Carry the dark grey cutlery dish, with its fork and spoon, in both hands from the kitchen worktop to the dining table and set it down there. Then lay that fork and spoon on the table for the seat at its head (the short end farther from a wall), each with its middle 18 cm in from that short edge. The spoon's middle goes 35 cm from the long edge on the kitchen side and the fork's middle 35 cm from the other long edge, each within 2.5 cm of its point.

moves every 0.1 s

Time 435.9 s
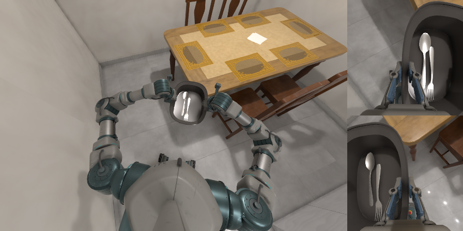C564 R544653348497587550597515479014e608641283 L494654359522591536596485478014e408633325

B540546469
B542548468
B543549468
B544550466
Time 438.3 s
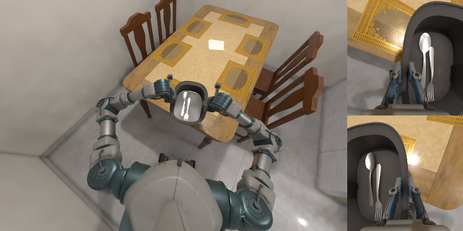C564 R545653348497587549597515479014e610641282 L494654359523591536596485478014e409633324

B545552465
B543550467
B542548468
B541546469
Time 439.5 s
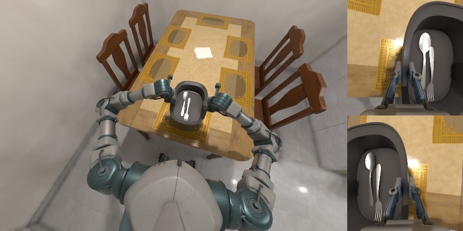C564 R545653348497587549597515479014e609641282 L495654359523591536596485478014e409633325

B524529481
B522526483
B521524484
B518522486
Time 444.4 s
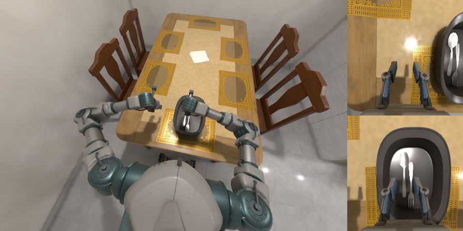C564 R518674349508592538598499481040e586642299 L465671353508592537598500480040e385635314

hold
hold
hold
hold
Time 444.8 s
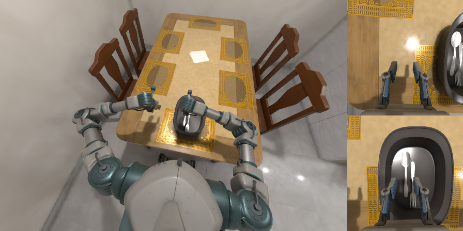C564 R517674349508592538598499481040e585642299 L464670353507593537598501480040e384635314

hold
L500499500
hold
hold
hold
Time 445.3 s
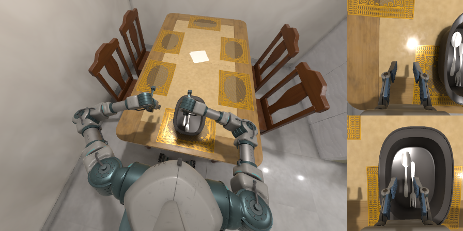C564 R517674349508592538598499481040e585642299 L464671354507593537598501480040e384635314

R501507502500500500480
R501518506501501500500
R502527508
R502532509501502501500
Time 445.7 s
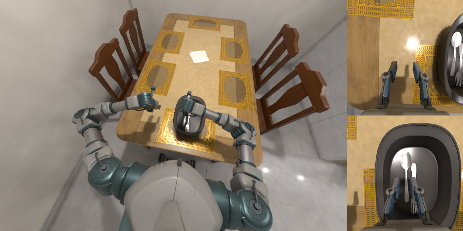C564 R517681352509592538598499480020e584645298 L464671354507593537598501480040e384635314

R502531506
R501528502
R501521500501500500500
R501513499
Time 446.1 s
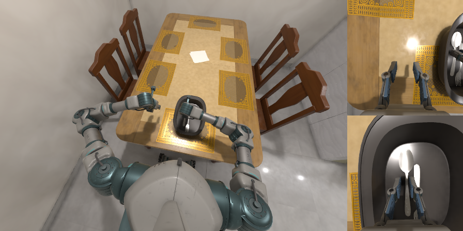C564 R517693354509592538598500478020e583650296 L464671354507593537598501480040e384635314

R501505498
hold
hold
hold
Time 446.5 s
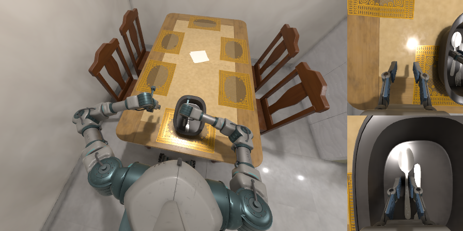C564 R517695354509592539598500479020e584651295 L464671354507593537598501480040e384635314

R500499499500500500480
hold
hold
R501498499
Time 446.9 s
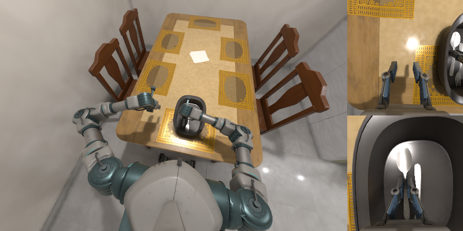C564 R517696354509592539598500478007e583651295 L464671354507593537598501480040e384635314

hold
hold
R501492499
R501482499
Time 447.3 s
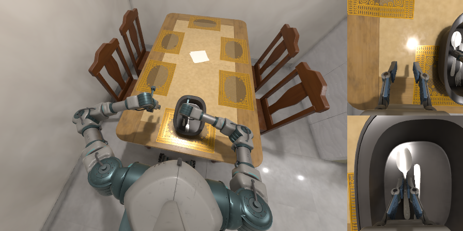C564 R518693354509592539598500478006e584651296 L464671353507593537598501480040e384635314

R501469499
R502456498
R504453496
R507462493
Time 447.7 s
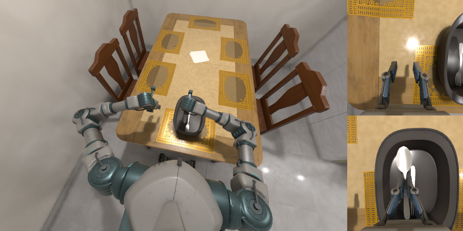C564 R519677353509592539598500479006e585644298 L464671354507593537598501480040e384635314

R508476493
R505488496
hold
hold
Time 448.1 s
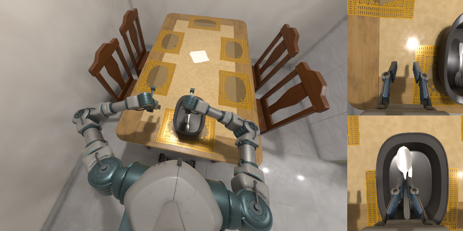C564 R520672352509592539598500479006e586641298 L464671354507593537598501480040e384635314

hold
R512499490
R524499480 L502498498
R534498471 L510498496499500500500
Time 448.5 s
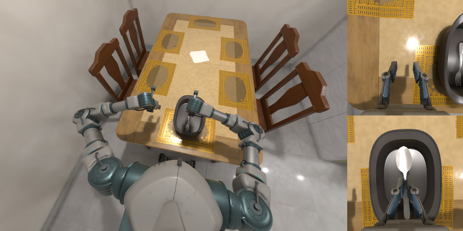C564 R527672346509592539598500479006e592642295 L465671353507593537598501480040e385635314

R540498465 L520499494498500501500
R544499462 L532501492496500501500
R544500463 L540502490494501501500
R544500463499499500500 L544502488494501502500
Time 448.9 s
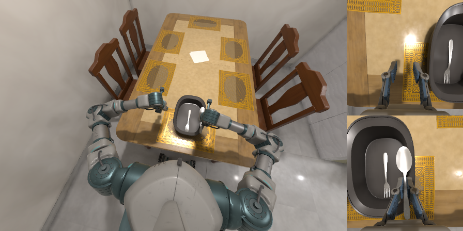C564 R544672331508591540598500479006e609642282 L478672350506595530598501479040e396638321

R543501464 L545501487494500502500e545503521
R539508466 L545501487493500501500e543493520
R533518470 L545502488493500501500e544492517
R520530481 L545502488494501501500e544490515
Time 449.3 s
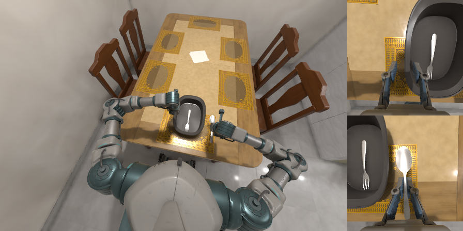C564 R558677319508592539598500480006e624641262 L495673346503598522598501479040e415637330

R509538491 L545502488494501500500e544489512
R502537497 L543502489494500500500e543494508
R499530499 L540501489494500500500
R498522499 L533501490495501500500
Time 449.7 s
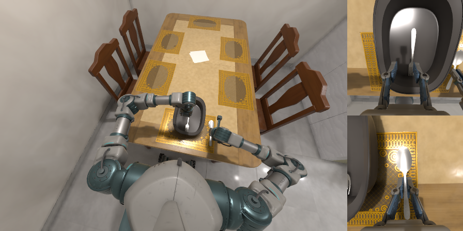C564 R560694317508592539598500480006e624646255 L516674340502599511598501478040e434633333

R499514498 L524500493496501500500
R499507498 L512499496
R499501499
L498499499
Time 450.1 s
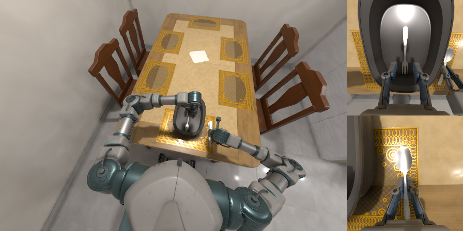C564 R560697317508592539598500480006e624648254 L521675339502600509597500478040e441634333

hold
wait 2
L498498500
hold
hold
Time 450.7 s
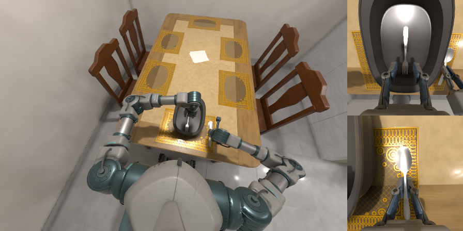C564 R560697317508592539598500480006e624648254 L521675339502600509597500478040e440634333

hold
R499499500500500500518 L499504499500499500488
L499510500
L499515500
R499497499 L500519500500499500500
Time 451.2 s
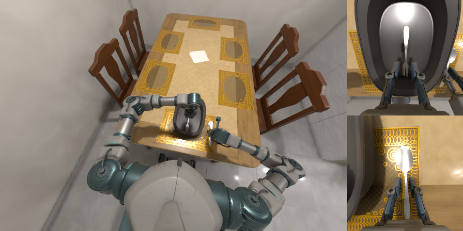C564 R560697317508592539598500480024e624648254 L521679339502600509598500478028e440636333

R499490499 L500522500
R500480500e503489504 L500522500500499500500
R503469503 L499521500
R508462506 L499520499
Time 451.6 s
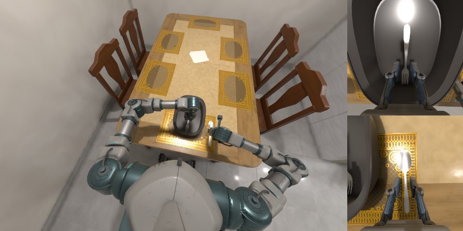C564 R561689317508592539598500480025e625644256 L521689340501600508598501480028e440641332

R518465511 L499516499
R527470517 L499512499
R531474520 L499508500
R531476520499500500500 L499505499
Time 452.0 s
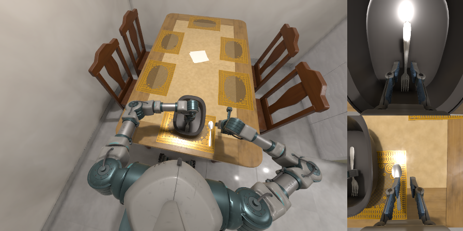C564 R572676324508592539598500480025e629636253 L521696340501600509598501480028e440644331

R525480516 L499502499
R518485512
R509491506
hold
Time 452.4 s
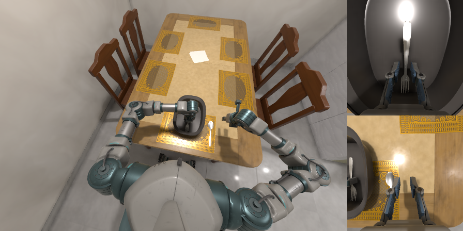C564 R580670329507592538598500480025e630632251 L521697340501600509598501480028e440644330

hold
hold
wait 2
R497499500
hold
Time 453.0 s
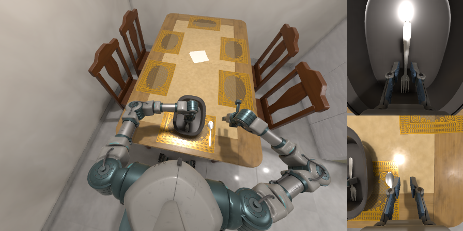C564 R580670329508592538598500480025e630632252 L521697340501600509598501480028e440644330

hold
hold
L499499499500499500472
hold
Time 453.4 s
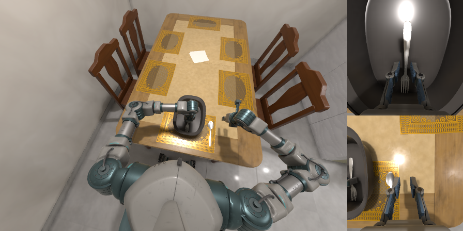C564 R580670329508592538598500480025e630632252 L521697340501600508598501481021e440644330

hold
hold
hold
hold
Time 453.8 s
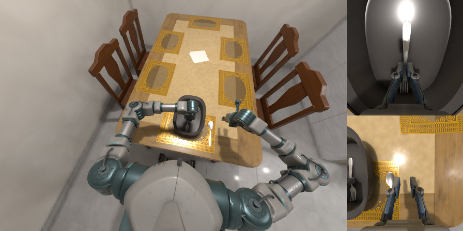C564 R580670329508592538598500480025e630632252 L521697340501600508598501481006e440644330

L499493499
L499483499
L498470500
L496457500
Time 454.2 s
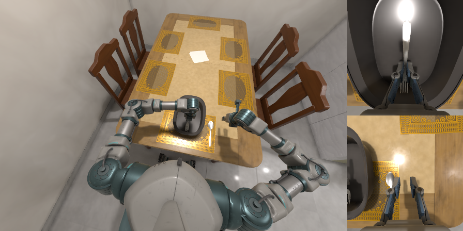C564 R580670329508592538598500480025e630632252 L521688340501600509598500481006e440641331

L494453499
L491461497500500500500
L490474497e494483504
L493487499
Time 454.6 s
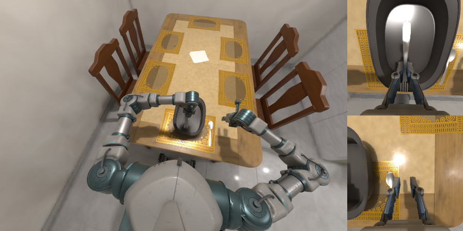C564 R580670330508592538598500480025e630632252 L518674339502600509598500481006e438633334

hold
hold
hold
L494499498500512500500
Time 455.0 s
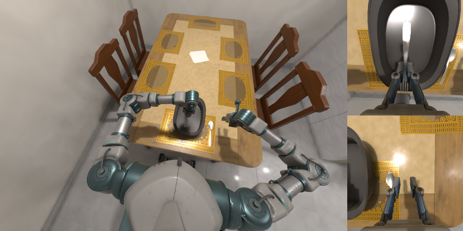C564 R580671329508592538598500480025e630632252 L517674339501600508598500478006e437632334

L488499497500525500500
L482498497500535499500
L479498497500542500500
L477498497500546500500
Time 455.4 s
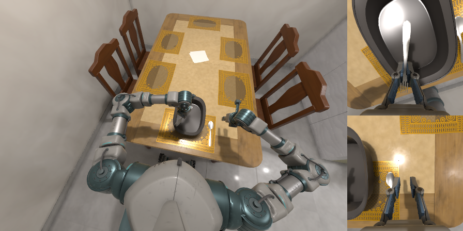C564 R580670330508592538598500480025e630632252 L510674338506600507572500430006e429631334

L477499497500547500500
L477499497500548500500
L477499496499548501500
L477498496499547501500
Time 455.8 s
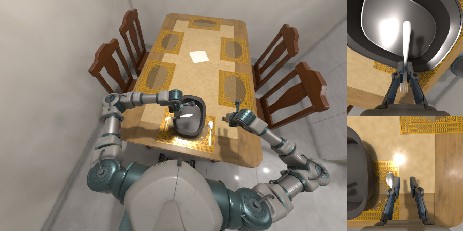C564 R580670330508592538598500480025e630632252 L501674337509600501509500400006e417629332

L477498497500548500500
L478499497500548500500
L478499496500547500500
L477499496500547500500
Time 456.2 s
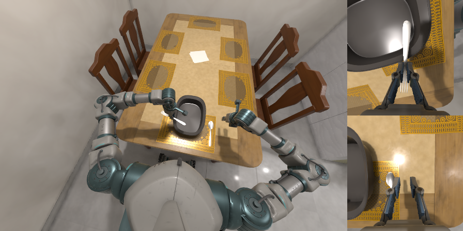C564 R580670330508592538598500480025e630632252 L491674336508600495442501419006e409628330

L476499496500547500500
L477499497500547500500
L477500497500548501500
L478505497500547501500
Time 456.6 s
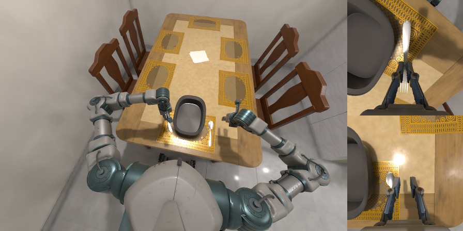C564 R580670330508592538598500480025e630632252 L482674335502600492403500476006e402627327

L480512497500544500500
L487526498500533500500
L494538499500521500500
L498541499500511500500
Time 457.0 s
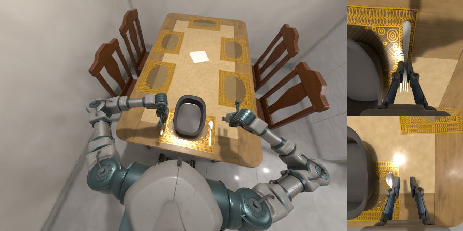C564 R580670330508592538598500480025e630632252 L477688335498600491402500519006e399632325

L499536499
L499525499
L499515499
L499506499
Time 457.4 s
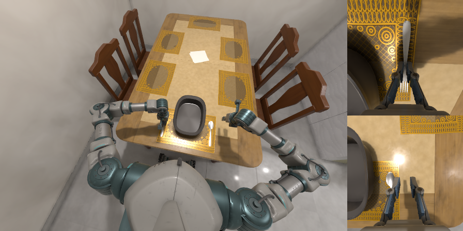C564 R580670330508592538598500480025e630632252 L477698335498600492402500521006e399637324

hold
R499499499
hold
L500499499500501500519
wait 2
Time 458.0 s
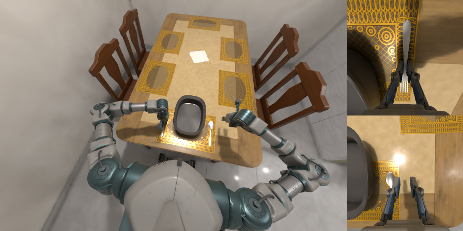C564 R580671330508592538598500480025e630632252 L477698335498600492402500522016e399638324

L499499499
L498497499
L498490499e501492503
L499480500e500488504
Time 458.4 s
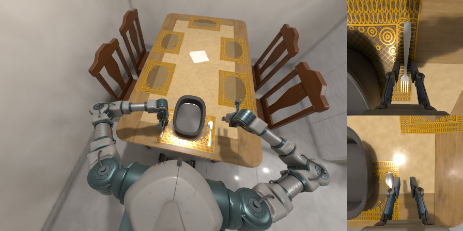C564 R580670329508592538598500480025e630632252 L477696334498600492402500522025e399636324

L497469504503499499500
L493462509507499499500
L486464518513500498500
L480470526518500496500
